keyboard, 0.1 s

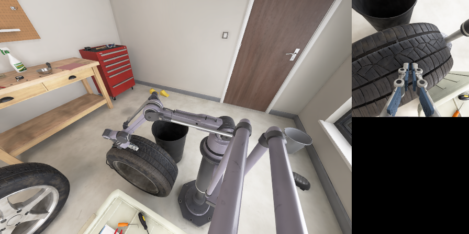R -293 717 505, 41 89 23, 65 -10 -76, 5. Camera 1396, 0 64 76, 100 0 0

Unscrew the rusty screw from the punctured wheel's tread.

> q2 x5
